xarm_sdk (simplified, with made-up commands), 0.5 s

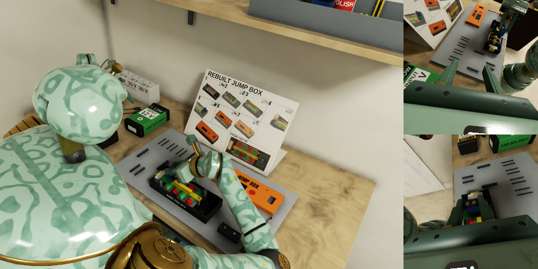R 401 84 123, -9 82 -57, 99 11 0, 31. L 453 402 202, 25 -77 -58, -95 -30 0, 54. Base. Camera -56 -440 804, 59 52 -61, 69 -72 5
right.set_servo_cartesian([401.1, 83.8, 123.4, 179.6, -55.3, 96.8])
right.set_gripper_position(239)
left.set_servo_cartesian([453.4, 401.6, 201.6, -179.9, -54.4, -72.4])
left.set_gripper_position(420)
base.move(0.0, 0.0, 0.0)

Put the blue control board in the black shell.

right.set_servo_cartesian([423.9, -46.3, 114.5, 180.2, -54.9, 96.4])
right.set_gripper_position(177)
left.set_servo_cartesian([453.4, 401.5, 201.5, -179.9, -54.3, -72.4])
